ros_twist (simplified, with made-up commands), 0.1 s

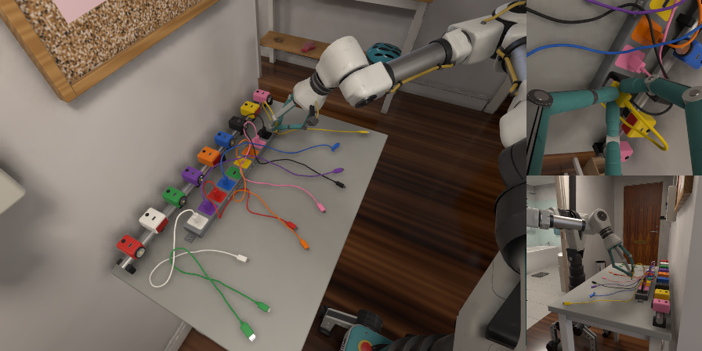R 561 -374 99, 53 0 -85, 85 -1 53, 6, tips 0 -1 198, 13 6 199, -12 5 199. Base. Camera 277 201 681, 32 -53 -79, -88 -47 -4

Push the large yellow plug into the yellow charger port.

twist: {linear: {x: 0.000, y: 0.000, z: 0.000}, angular: {x: 0.00, y: 0.00, z: 0.00}}
gripper: {position: 0.000}
thumb: {thumb_x: 0.000, thumb_y: 0.000, thumb_z: 0.000}
index: {index_x: -0.001, index_y: 0.002, index_z: -0.010}
middle: {middle_x: 0.000, middle_y: 0.000, middle_z: 0.000}
cmd_vel: {linear: {x: 0.000, y: 0.000}, angular: {z: 0.00}}
